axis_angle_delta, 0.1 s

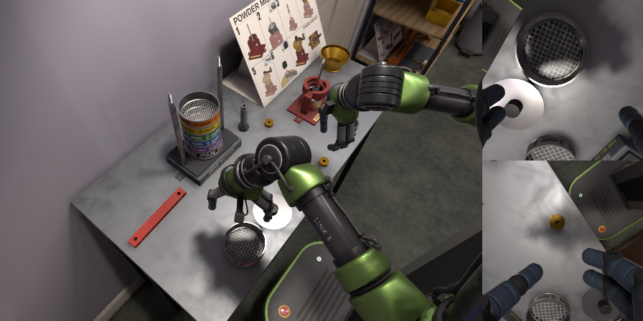R 302 -119 153, 0 0 -100, -87 50 0, 38, tips 0 -28 145, 12 27 147, -12 27 147. L 363 172 115, 0 0 -100, 86 51 0, 111, tips 0 65 145, 12 -63 147, -12 -64 147. Base. Camera 170 432 785, 34 -45 -82, -78 -62 2

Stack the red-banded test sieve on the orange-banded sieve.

right position: 0.0 0.0 0.0; gripper: 3.8; thumb: 0.0 0.0 0.0; index: 0.0 0.0 0.0; middle: 0.0 0.0 -0.1
left position: -3.3 2.5 -3.4; rotation: 0.90 -0.35 -0.25 0.1; gripper: 11.2; index: 0.0 0.0 0.0; middle: 0.0 0.0 0.0
base: 0.0 0.0 0.0
